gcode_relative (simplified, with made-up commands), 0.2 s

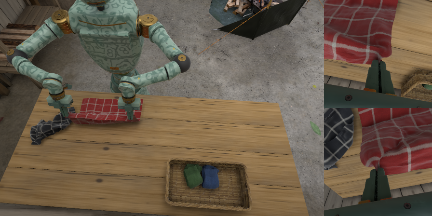R 565 -188 978, 38 0 -92, -1 100 0, 2. L 558 174 979, 38 -1 -93, 0 100 0, 2. Base. Camera 988 364 1900, -48 -2 -88, -6 100 1

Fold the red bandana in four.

T1 G91 G1 X-11.2 Y-0.2 Z-3.3 A0.0 B-4.1 C0.2 S0.7
T2 G91 G1 X-11.0 Y0.5 Z-3.3 A0.3 B-4.5 C0.1 S1.3
